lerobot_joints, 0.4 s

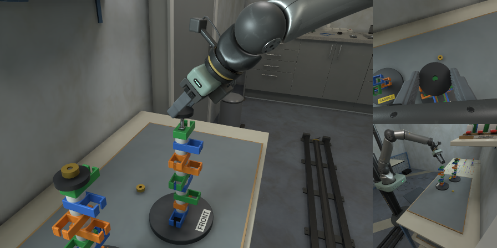R joints -16 28 20 81 -50 52 71, 666 243 336, 63 -16 -76, -25 -97 0, 49. Torso joints 573. Base. Camera 496 734 566, 27 -84 -46, -95 -32 2
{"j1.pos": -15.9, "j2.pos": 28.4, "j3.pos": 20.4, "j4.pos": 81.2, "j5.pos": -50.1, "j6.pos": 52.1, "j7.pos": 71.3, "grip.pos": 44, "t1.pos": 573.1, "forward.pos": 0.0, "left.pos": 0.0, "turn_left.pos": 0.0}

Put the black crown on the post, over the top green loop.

{"j1.pos": -16.2, "j2.pos": 28.3, "j3.pos": 20.2, "j4.pos": 81.3, "j5.pos": -50.2, "j6.pos": 52.5, "j7.pos": 72.0, "grip.pos": 36, "t1.pos": 573.1, "forward.pos": 0.0, "left.pos": 0.1, "turn_left.pos": 0.0}
